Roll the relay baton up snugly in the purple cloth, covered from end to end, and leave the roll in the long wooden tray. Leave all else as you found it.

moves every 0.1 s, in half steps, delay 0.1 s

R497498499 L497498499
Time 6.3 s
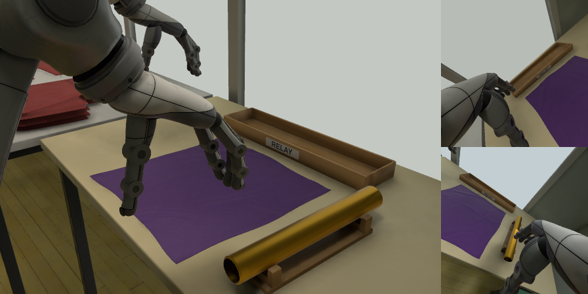C524 R488557350500600500586500551104t509490633i525612635m507613635r489613631e431572292 L473553461500600500414500450104t509510633i525388635m506387635r489387631e378537486

B501495503
B505483511
B510467520
B514455528
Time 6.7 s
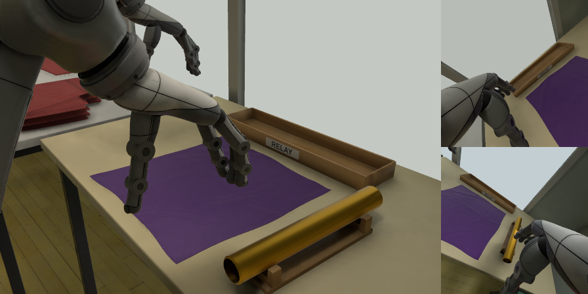C524 R490556350500600500585500552104t509490633i525612635m507613635r489613631e434572291 L473552461501600499415500448104t509510633i525388635m506387635r489387631e378537484

B515451530
B514454528
B510465521
B505481512
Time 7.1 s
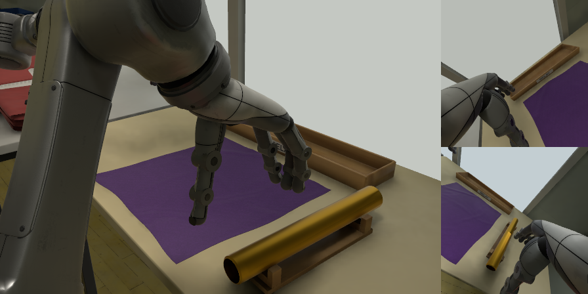C524 R507558347499600500581500559104t509490633i525612635m507613635r489613631e453572285 L481553456500600500419500441104t509510633i525388635m506387635r489387631e383537473

hold
hold
hold
hold
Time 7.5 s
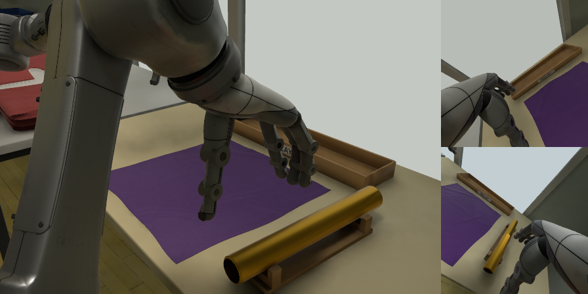C524 R507557348500600500580500560104t509490633i525612635m507613635r489613631e458572284 L480552457500600500420500440104t509510633i525388635m506387635r489387631e383537471

hold
hold
hold
hold
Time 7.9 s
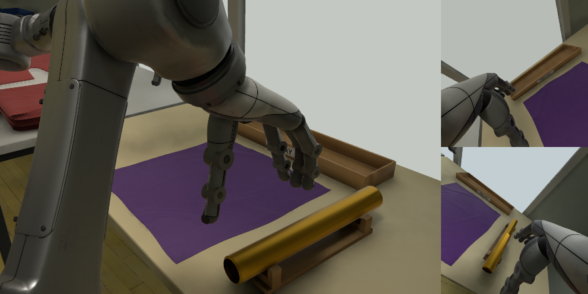C524 R508557347500600500580500560104t509490633i525612635m507613635r489613631e458572284 L481553456500600500420500440104t509510633i525388635m506387635r489387631e384537470

hold
hold
R504502503500492500500t500502501i500498501m500498500r500498500 L492502497t500498501i500502501m500502500r500503500
R509504509500482500500t501505501i500494501m500494500r500494500 L484504495t501494501i500506501m500506500r500506500
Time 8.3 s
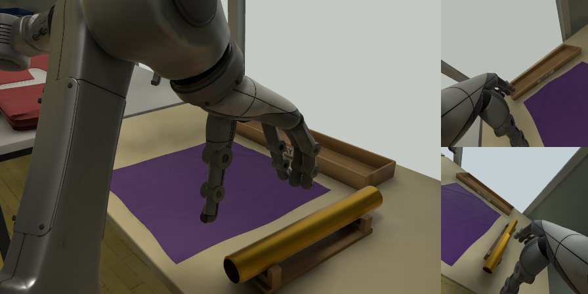C524 R508557348500600500580500560104t509490633i525612635m507613635r489613631e458572284 L481553456500600500420500440104t509510633i525388635m506387635r489387631e384537470

R514510515500468500500t501508500i500491500m500491500r500491500 L470510490t501491500i500509500m500509500r500509500
R521514523502456499500t502510500i500492499m500490500r500490500 L458514488t502490500i500508499m500510500r500510500
R526516525502448499500t502510500m500489500r500490500 L447520484t502490500m500511500r500510500
R530518528502444499500t502510500i500495499m500489500r500490500 L439524482t502490500i500505499m500511500r500510500
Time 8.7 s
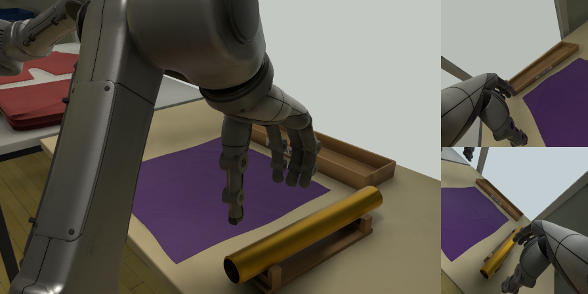C524 R512560351500600500562500579084t510501634i525600636m507602635r489602631e461571281 L474555454500600500420500440084t511499634i525399636m506398635r489398631e379540471

R530518528502442499500t502510500i500493500m500490500r500490500 L434526480t502490500i500507500m500511500r500511500
R528518528502442499500t501504500m500495500r500495500e542474499 L431526479t502490500i500510500m500511500r500511500
R528518528502442499500t501504500i500494500m500497500r500496500e544474507 L431528479t502490500i500510500m500510500r500510500
R529518530502444499500t500502500i500498500m500499500 L432528481t501496500i500511500m500505500r500505500
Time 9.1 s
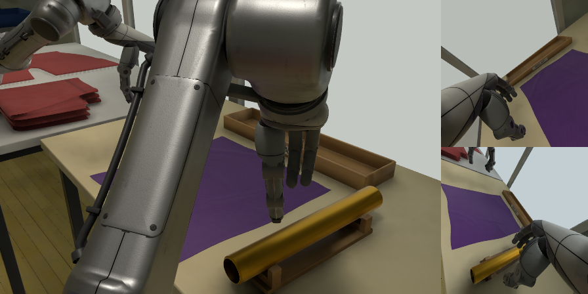C524 R518564357500600499525501597066t512510634i525594635m506591635r489592631e469565279 L461561450501600500420501440060t513486634i525409635m506413635r489412631e368545470

R531518529502444499500t500511500i500495500m500496500 L432528481t500497500i500505500m500503500r500503500
R530518528502444499500t500501500i500499500m500499500 L432526481t500501500i501500500e440512497
R530518528500442500500t500498500i500499500 L433526478t500494500i500502500m500503500e439510495
R528516528500444500500 L435526479t500500501i500502500m500501500
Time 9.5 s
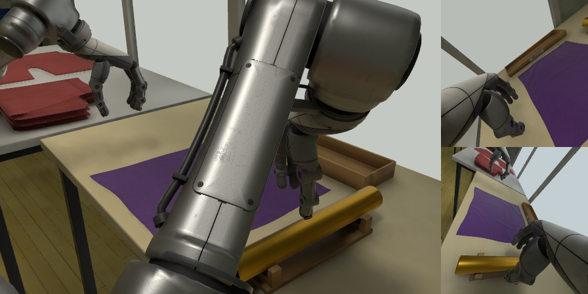C524 R525569363500600500484500599058t513516634i525590635m506589635r489590631e479559281 L447566446501600500420501440051t513483634i525415635m506417635r489416631e355549469

R528516528502446499500 L442524482t500497500m500501500
R524516526502450499500 L453520486t500501500m500499500
R519510520500462500500e539466532 L466514490
R511506512500474500500e532466515 L478508493
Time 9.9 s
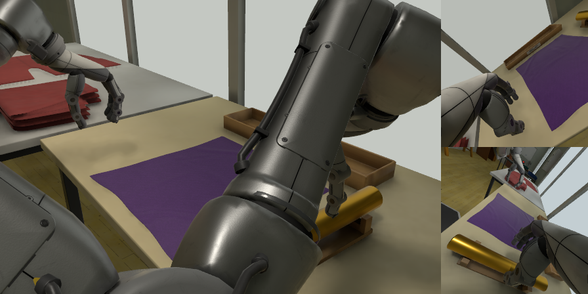C524 R530572369500600500448500586061t512512634i525590635m506589635r489590631e489551289 L436571443501600500420500440047t513480634i525417635m506418635r489416631e343552467

R505502504e521476503 L488502495
hold
R499498498500500500500
hold
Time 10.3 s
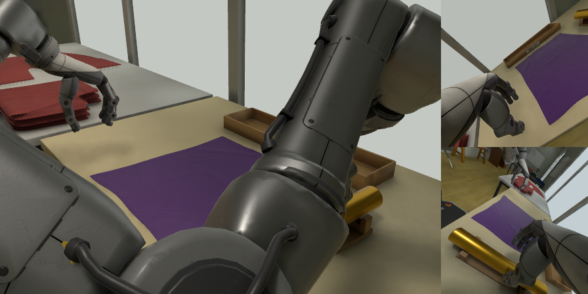C524 R531573370500600500441500581061t512512634i525590635m506589635r489590631e494546290 L434572442500600500420500440048t513481634i525417635m506417635r489416631e340552466

L498500501
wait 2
L497498499
R496496497
L497498499
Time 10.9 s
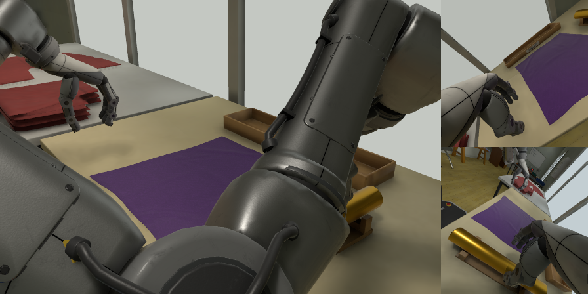C524 R532573370500600500441500581061t512512634i525590635m506589635r489590631e494546290 L434572442500600500420500440048t513481634i525417635m506417635r489416631e340552466

hold
L497498499
L497498499
R497506499
R497520499
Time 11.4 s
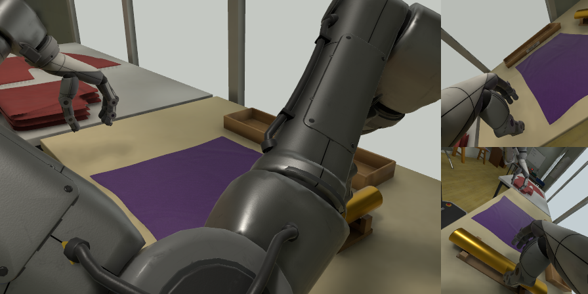C524 R531573370500600500441500581061t512512634i525590635m506589635r489590631e494546290 L434572442500600500420500440048t513481634i525417635m506417635r489416631e340552466

R497534499
R498546501
R498548501
R496542502
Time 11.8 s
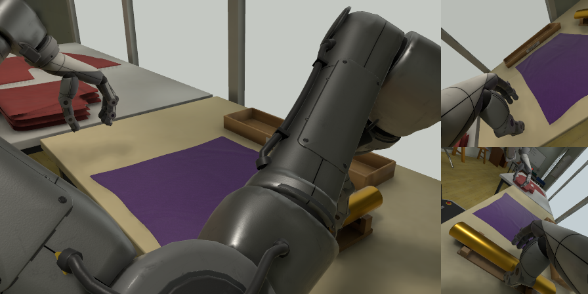C524 R531581370500600500441500581061t512512634i525590635m506589635r489590631e492548290 L434572442500600500420500440048t513481634i525417635m506417635r489416631e340552466

R497526499
R496512497
hold
hold
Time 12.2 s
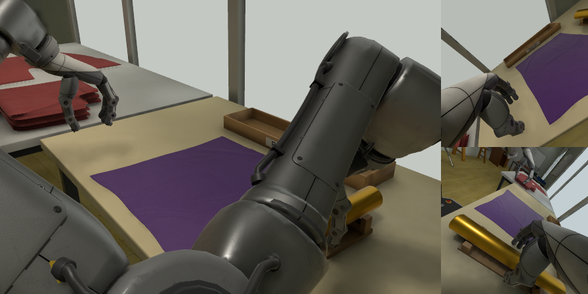C524 R531586370500600500441500581061t512512634i525590635m506589635r489590631e490550290 L434572442500600500420500440048t513481634i525417635m506417635r489416631e340552466

hold
Rt501504500i500496500m500496500r500497500
Rt501505500i500495500m500495500r500495500
Rt501505500i500495500m500495500r500495500
Rt501504500i500495500m500495500r500495500
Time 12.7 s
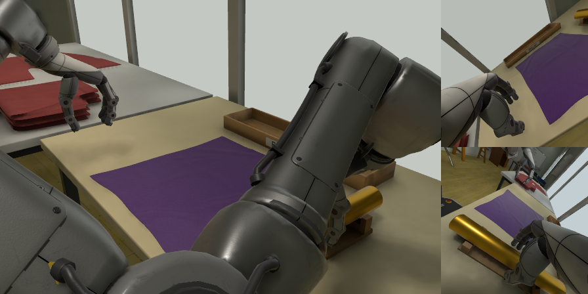C524 R531586370500600500441500581054t513516634i525586635m506585635r489586631e490550290 L434572442500600500420500440048t513481634i525417635m506417635r489416631e340552466

Rt501504500i500495500m500495500r500495500
Ri500495500m500495500r500495500
Rt501503500i500495500m500495500r500495500
Rt501504500i500495500m500495500r500495500
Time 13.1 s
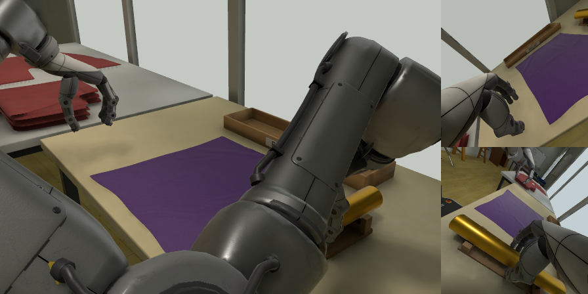C524 R531586370500600500441500581043t514520634i525580635m506579635r489580631e490550290 L434572442500600500420500440048t513481634i525417635m506417635r489416631e340552466

Ri500495500m500495500r500495500
Rt501504500i500495500m500495500r500495500
Rt500499500i500495500m500495500r500495500
Rt500501500i500499500m500499500r500494500
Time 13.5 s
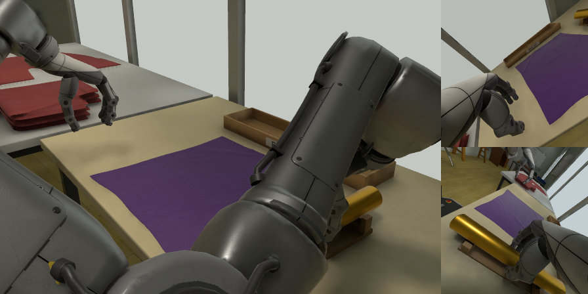C524 R531586370500600500441500581036t514522634i525574636m506574636r489574631e490550290 L434572442500600500420500440048t513481634i525417635m506417635r489416631e340552466

Rt501508499i500498499m500499499r500496500
Rt502516497i500495498m500498498r500499500
Rt502520496i499492498m500496498r500498499
Rt501518496r500497499
R498488501t501518496i499491498m500494499
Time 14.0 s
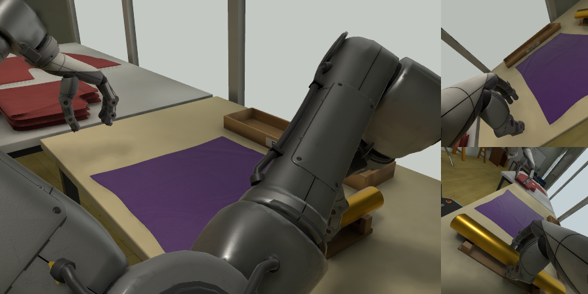C524 R531586370500600500441500581034t514524634i525573635m506573635r489573632e490550290 L434572442500600500420500440048t513481634i525417635m506417635r489416631e340552466

R498474501t501517497
R492458506502506499500t501517497
R479448515502518499500t501517496
R461456529500534500500t501518496
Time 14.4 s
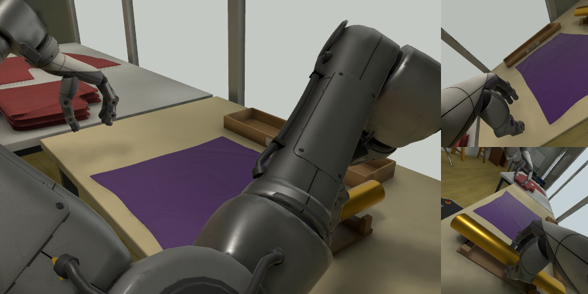C524 R531582371500600500443500582033t514523634i525573635m507573635r489573632e491549290 L434572442500600500420500440048t513481634i525417635m506417635r489416631e340552466

R446478543500546500500t501518496e463540507
R435496553500554500500t501518496e447554516
R432500557500558500500t501518496e442556523
R432500557500558500500t501518496e439554531
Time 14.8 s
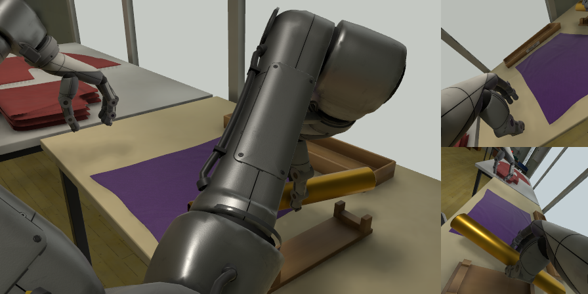C524 R521576379500600500470500595033t514524634i525573635m507573636r489573632e484556290 L434572442500600500420500440048t513481634i525417635m506417635r489416631e340552466

R433502554500558500500t501518496
R433502554502558499500t501518496
R433502554502556499500t501518496
R433500554502556499500t501518496
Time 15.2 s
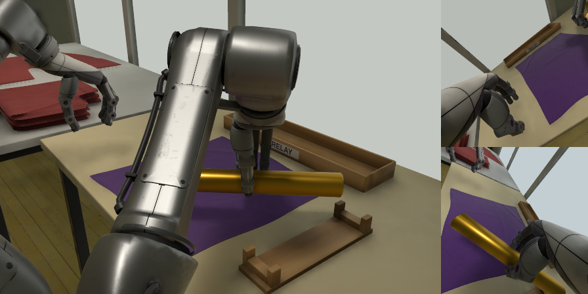C524 R508577390500600500512500599033t514524634i525573635m507573636r489573632e471567298 L434572442500600500420500440048t513481634i525417635m506417635r489416631e340552466

R431500555500558500500t501518496
R431500555499558498500t501518496e450520566
R434502556497556499500t501518496e476506555
R437508552499554498500t501518496e491496549
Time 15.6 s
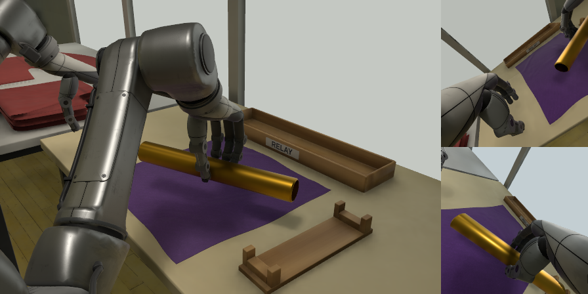C524 R494577402499600501551500586033t514524634i525573635m507573636r489573632e458573310 L434572442500600500420500440048t513481634i525417635m506417635r489416631e340552466

R440518550500552500500t501518496e493494548
R452528538500540500500t501518496e503494532
R474534520500522500500t501518496e517492507
R491528505500508500500t501518496e520492490
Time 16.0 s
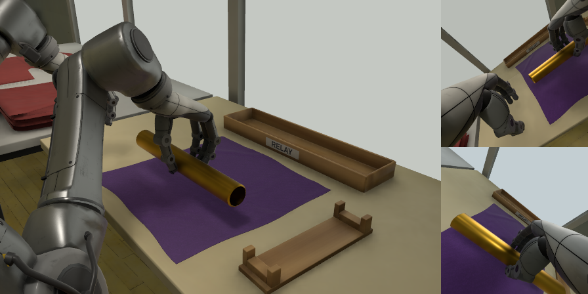C524 R482581412500600500578500563033t514524634i525573635m507573636r489573632e457573319 L434572442500600500420500440048t513481634i525417635m506417635r489416631e340552466

R498514496t501518496e513496491
R498502496t501518496r500496499
Rt501518496
Rt501518496
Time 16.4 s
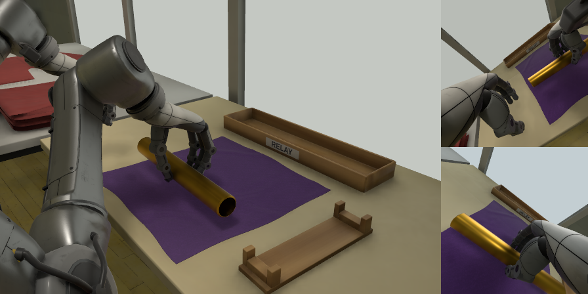C524 R481585413500600500580500560033t514524634i525573635m507573636r489573632e459572318 L434572442500600500420500440048t513481634i525417635m506417635r489416631e340552466

Rt501518496
Rt501518496
R503498496t501518496
Rt501518496m500495498
Rt501518496
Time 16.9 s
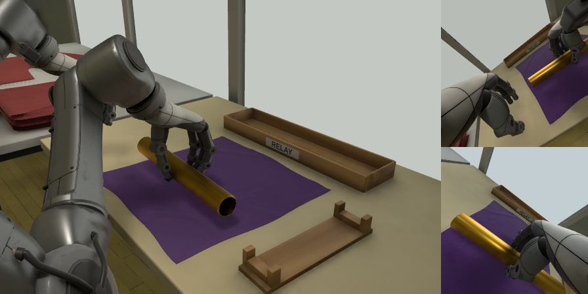C524 R481585413500600500580500560033t514524634i525573635m507573636r489572632e459572318 L434572442500600500420500440048t513481634i525417635m506417635r489416631e340552466

Rt501518496
Rt501518496
R498500496t501518496
R501506497t501518496
R501512497t501518496
R501518497500498500500t501518496i499492498
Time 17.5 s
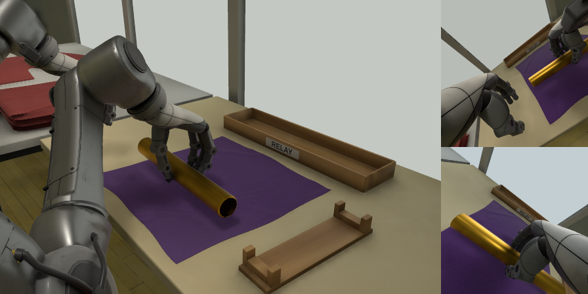C524 R482585413500600500580500560033t514524634i525573635m507573635r489572632e459572318 L434572442500600500420500440048t513481634i525417635m506417635r489416631e340552466

R501520497t501518496
R502520499502498499500t501518496
R502516499502498499500t501518496
R501510497500498500500t501518496
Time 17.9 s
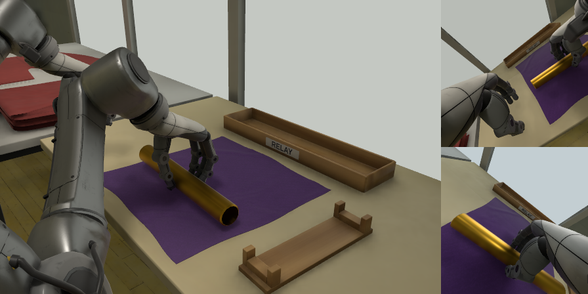C524 R482590413500600500579500561033t514524634i525573635m507573635r489572632e459573316 L434572442500600500420500440048t513481634i525417635m506417635r489416631e340552466

Rt501518496
Rt501518496
R499498498t501518496
Rt500513497i500494499m500496499r500497499
Rt500505500i500498500m500499500r500499500
Rt500499500i500501500m500501500r500501500
hold
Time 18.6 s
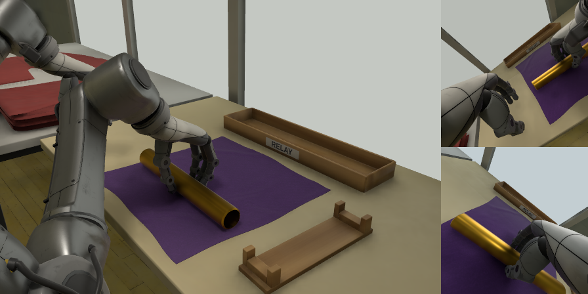C524 R482591413500600500579500561034t514523634i525573635m507573635r489573632e459573315 L434572442500600500420500440048t513481634i525417635m506417635r489416631e340552466

Rt500497500i500504500m500504500r500504500
Rt499495500i500507500m500507500r500509500
Rt499494500i500509500m500508500r500510500
Rt499496500i500506500
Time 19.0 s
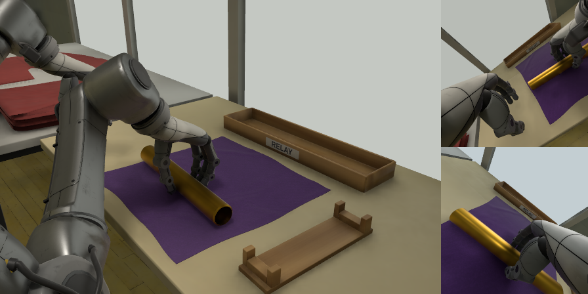C524 R482591413500600500579500561040t514521634i525577635m507577635r489577632e458573315 L434572442500600500420500440048t513481634i525417635m506417635r489416631e340552466

Rt500499500r500502499
Rt500501500
R499496498 L500498496
R499482498t500501500 L505500488
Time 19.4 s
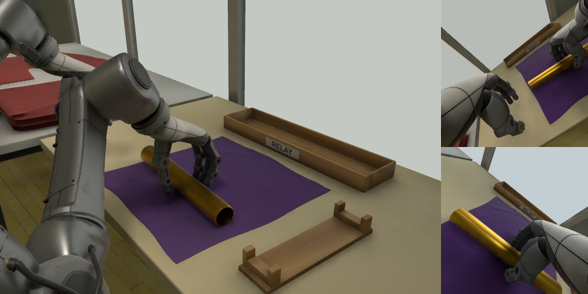C524 R482591413500600500579500561049t513518634i525583635m507582635r489583631e458573315 L434572442500600500420500440048t513481634i525417635m506417635r489416631e340552466

R498466496 L514504479
R499448489 L521508471
R499440476 L525510465
R500456442e511498470 L527514464
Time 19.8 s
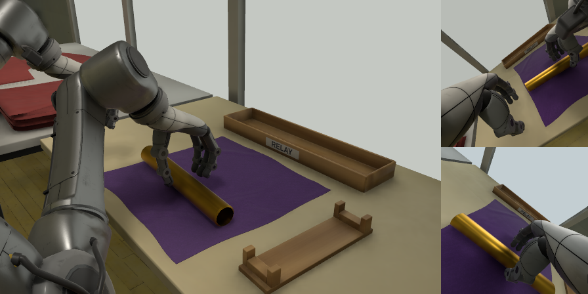C524 R482585412500600500579500561048t513519634i525583635m507582635r489583631e459572317 L436573439500600500420500440048t513481634i525417635m506417635r489416631e344555464

R497482410500502500500e501508432 L527518461
R497496392e492512410 L527524461
R496502390e485510404 L527530460
R496512399498502501500e481506404 L526536462
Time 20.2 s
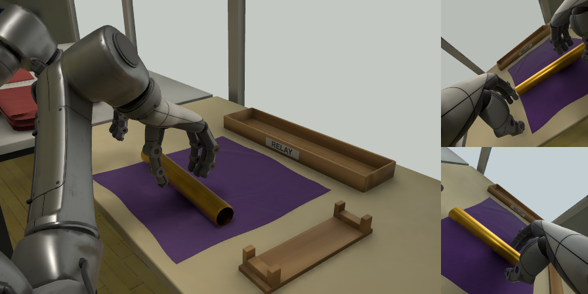C524 R482579397500600501579499561048t513519634i525583635m507582635r489583631e459573305 L442577432500600500420500440048t513481634i525417635m506417635r489416631e351559459

R497526414e476502409 L523540466
R499536445497502499500e479502432 L519536472
R499536476e485502463 L513526478
R497524495 L506512490
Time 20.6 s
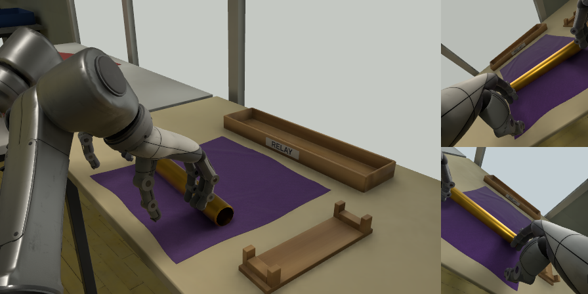C524 R481584380500600501580500560048t513519634i525583635m507582635r489583631e455574287 L447585425500600500420500440048t513481634i525417635m506417635r489416631e356563454

hold
L499500498
hold
hold
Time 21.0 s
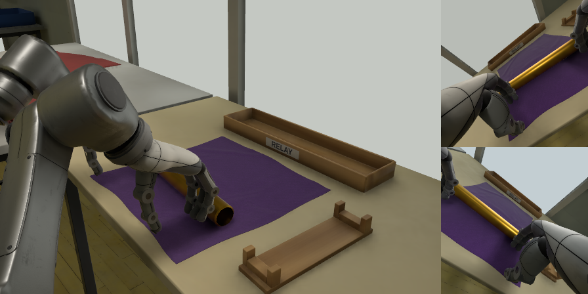C524 R481587379500600500580500560048t513519634i525583635m507582635r489583631e454575285 L448587423500600500420500440048t513481634i525417635m506417635r489416631e356564453

hold
hold
R498498501
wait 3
R497486499t500497500i500503500m500504500r500504500 L497486499t499504500i500497500m500496500r500497500
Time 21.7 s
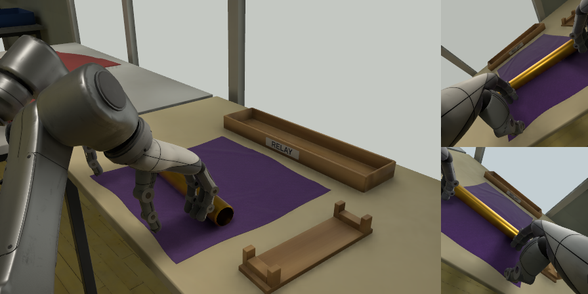C524 R481587380500600500580500560048t513519634i525583635m507582635r489583631e454575285 L448587423500600500420500440048t513481634i525417635m506417635r489416631e356564453

R498474501t499496500i500504500 L500472500i500496500
R503458505i500503500 L506456504i500497500r500497500e528486515
R512454514500502500500 L517452512501502502500e537480519
R526464534500504500500 L540466525501504502500e539476520
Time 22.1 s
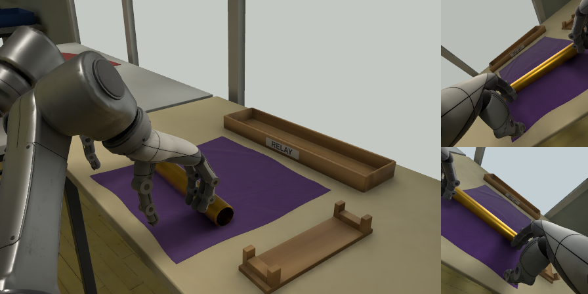C524 R481582380500600500580500560055t513515634i525586635m507586635r489587631e455574288 L449582424500600500420500440055t513484634i525414635m506414635r489414631e359563454

R538484553500506500500 L559486537500506500500e539476519
R544498561500506500500 L567496544500506500500e537474519
R543504559500506500500 L564502542502506499500e534476519
R530518541 L547516530
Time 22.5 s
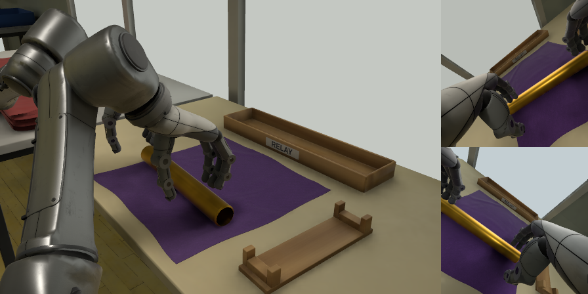C524 R488578390500600500582500557055t513515634i525586635m507586635r489587631e461572300 L459578430499600500418499443055t513485634i525414635m506413635r489413631e367558458

R514534520502502499500 L526534516501502497500
R505542504 L509542504
R499542498 L500544500
R498536496 L497538499
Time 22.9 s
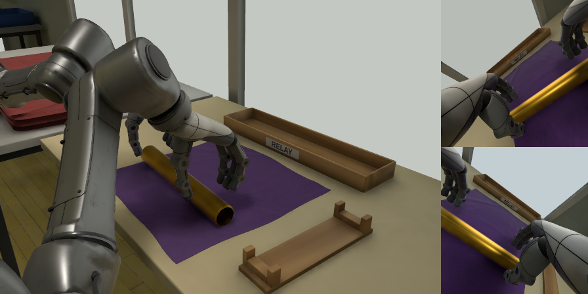C524 R493584396500600500583500555055t513515634i525586635m507586635r489587631e462572303 L467584435499600500417500445055t513485634i525414635m506413635r489413631e369557458

R499530498 L497532499
R500516500
L500504500500500500500
R497498499
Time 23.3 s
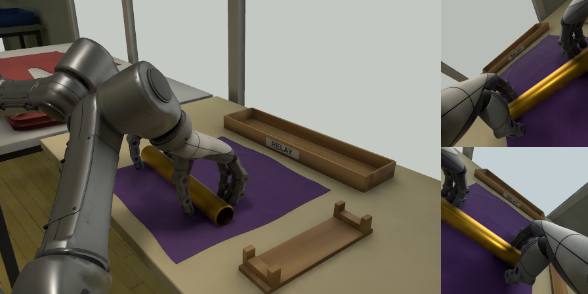C524 R493591396500600500583500555055t513515634i525586635m507586635r489587631e460573301 L466591435500600500417500445055t513485634i525414635m506413635r489413631e366559457

hold
L497498499
hold
Rt501505500i500497500m500496500r500497500 Lt501496500i500503500m500504500r500503500
Rt501506500i500495500m500495500r500495500 Lt501494500i500505500m500505500r500505500
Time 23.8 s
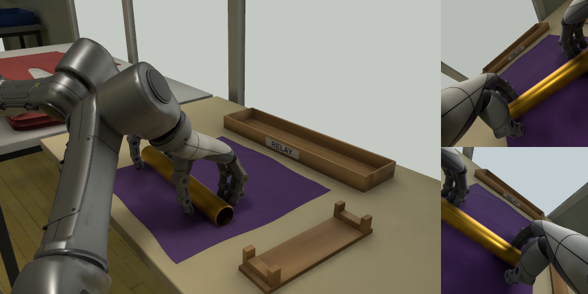C524 R493591396500600500583500555055t513515634i525586635m507586635r489587631e459573301 L466591435500600500417500445055t513485634i525414635m506414635r489413631e366559457

Ri500495500m500495500 Li500505500m500505500r500505500
Rt501505500i500495500m500495500r500495500 Lt501495500i500505500m500505500r500505500
Rt501504500i500495500m500495500r500496500 Lt501496500i500505500m500505500r500505500
Rt501504500i500495500m500495500r500496500 Lt501496500i500505500m500505500r500505500
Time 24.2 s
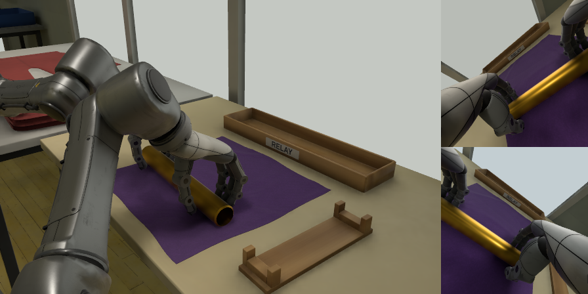C524 R493591396500600500583500555042t514522634i525580635m507580635r489581631e459573301 L466591435500600500417500445042t514478634i525420635m506420635r489419631e366559457

Rt501504500i500495500m500495500r500496500 Lt501496500i500505500m500505500r500505500
Rt501504500i500495500m500495500r500496500 Lt501496500i500505500m500505500r500505500
Rt500499500i500498500m499500500r500496500 Lt500499500i500501500m500501500r500505500
Rt500505499m500499499r500494500 Lt500494499i500501500r500504500
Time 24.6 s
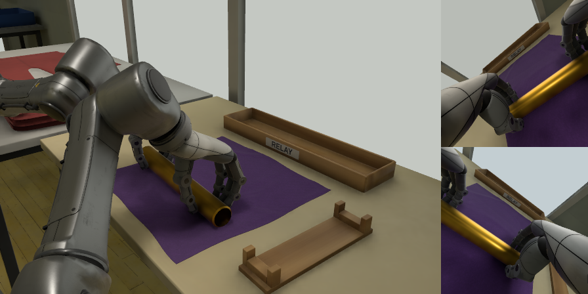C524 R493591396500600500583500555035t514524635i525575636m507575636r489576631e459573301 L466591435500600500417500445035t514476635i525425636m506425636r489425631e366559457

Rt501510498i500497499m500498499 Lt501489498i499503499m500501499r500501500
Rt501514497i499495499m500496499r500499500 Lt501487497i499505499m500503499r500502499
R499494498t501513497m500497499r500499500 L499496498t501488498
R499488498t501513498i499494499m500496499r500498499 L499488498t501487498i500507499m500505499
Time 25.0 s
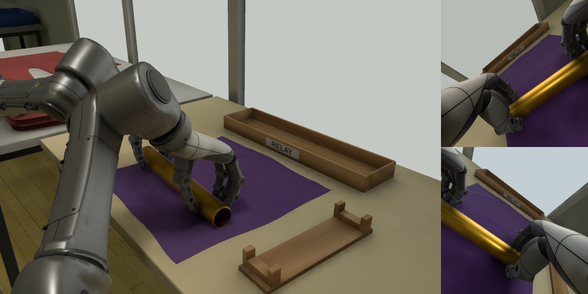C524 R493591396500600500583500555034t514525634i525575635m507575635r489575632e459573301 L466591435500600500417500445034t514475634i524425635m506425635r489425632e366559457

R502484495500498500500t501512498 L499484494500498500500t501488498r500502499
R506488490500496500500t501512498e518492491 L500488487500494500500t501488498
R508496489500494500500t501513498r500498500e517490485 L500496482500492500500t501487497
R508502489500494500500t501513497 L500502482500494500500t501487497
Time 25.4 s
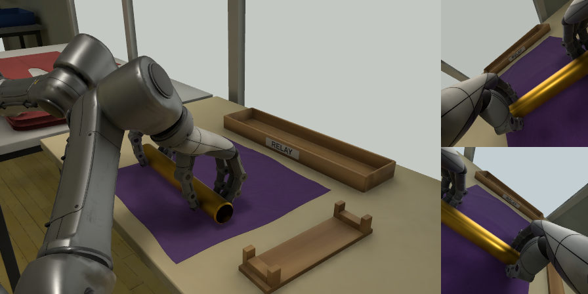C524 R494588395500600500582500557034t514525634i524574635m507575635r489575631e461573300 L467589434500600500418500443034t514475634i525426636m506425636r489425631e368559456

R505506493500494500500t501513497 L498506487500496500500t501487497i499506498r500501500
R503510496t501513497 L496510493t501487497
R499508498t501512498r500497499 L498508496t501488497
Rt501512498 L499504498t501488498r500502500
